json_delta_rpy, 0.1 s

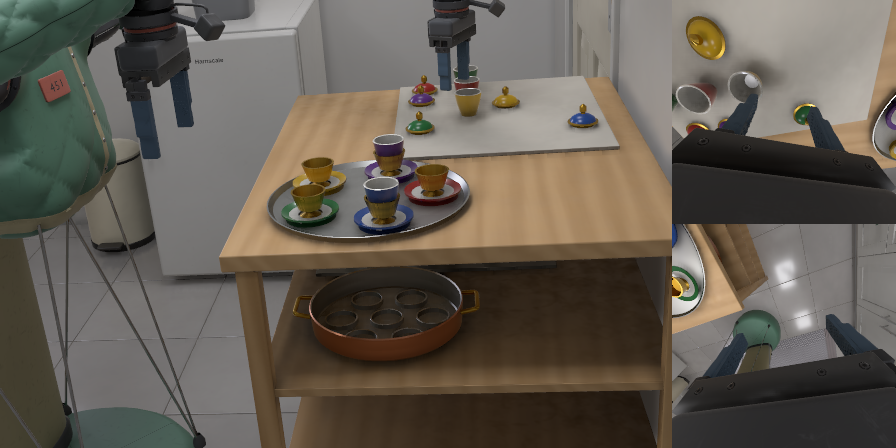R 513 -431 243, 0 0 -100, 0 -100 0, 110. L 802 287 99, 0 0 -100, -34 -94 0, 70. Base. Camera 972 -1500 594, -21 89 -40, 98 19 -9

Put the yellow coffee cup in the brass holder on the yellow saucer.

{"left": {"position": {"x": 5.6, "y": 17.0, "z": -4.1}}}
